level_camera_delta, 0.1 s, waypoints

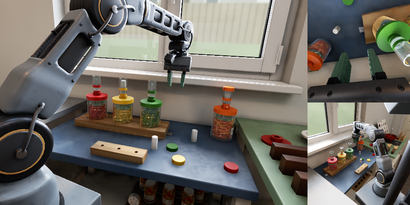R 92 117 712, -1 100 -1, -97 -1 24, 37. Base. Camera 338, 1 27 96, 100 -5 0

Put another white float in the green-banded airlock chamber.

R567567473500499499500 B499500500
